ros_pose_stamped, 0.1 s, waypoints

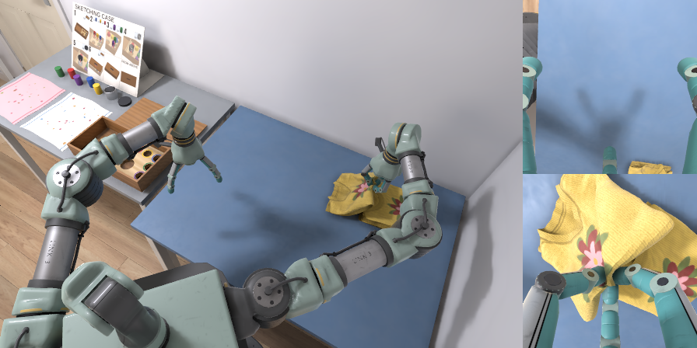R 337 -701 117, 7 5 -100, -66 -75 -8, 3, tips 0 -11 144, 8 5 143, -7 5 143. L 501 -146 199, 0 0 -100, 100 -3 0, 142, tips 0 82 146, 71 -41 146, -71 -41 146. Base. Camera -152 -132 1016, 57 -20 -79, -32 -95 1
right_pose: {position: {x: 0.3373, y: -0.7007, z: 0.1170}, orientation: {x: -0.935, y: 0.351, z: -0.024, w: 0.034}}
right_gripper: {position: 0.0032}
right_thumb: {thumb_x: 0.0000, thumb_y: -0.0106, thumb_z: 0.1436}
right_index: {index_x: 0.0075, index_y: 0.0052, index_z: 0.1433}
right_middle: {middle_x: -0.0075, middle_y: 0.0051, middle_z: 0.1432}
left_pose: {position: {x: 0.5009, y: -0.1461, z: 0.1993}, orientation: {x: -0.718, y: -0.696, z: 0.000, w: 0.001}}
left_gripper: {position: 0.1421}
left_thumb: {thumb_x: 0.0000, thumb_y: 0.0819, thumb_z: 0.1462}
left_index: {index_x: 0.0713, index_y: -0.0407, index_z: 0.1464}
left_middle: {middle_x: -0.0712, middle_y: -0.0411, middle_z: 0.1463}
base: {forward: 0.0000, left: 0.0000, turn_left: 0.000}

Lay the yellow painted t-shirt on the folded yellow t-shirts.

right_pose: {position: {x: 0.3230, y: -0.7203, z: 0.1211}, orientation: {x: -0.930, y: 0.366, z: -0.020, w: 0.043}}
right_gripper: {position: 0.0130}
right_thumb: {thumb_x: 0.0000, thumb_y: 0.0079, thumb_z: 0.1325}
right_index: {index_x: -0.0154, index_y: -0.0089, index_z: 0.1243}
right_middle: {middle_x: 0.0155, middle_y: -0.0089, middle_z: 0.1243}
left_pose: {position: {x: 0.5002, y: -0.1458, z: 0.1994}, orientation: {x: -0.715, y: -0.699, z: 0.001, w: 0.000}}
left_thumb: {thumb_x: 0.0000, thumb_y: 0.0818, thumb_z: 0.1462}
left_index: {index_x: 0.0713, index_y: -0.0406, index_z: 0.1465}
left_middle: {middle_x: -0.0711, middle_y: -0.0414, middle_z: 0.1464}
base: {forward: -0.0001, left: -0.0001, turn_left: 0.000}
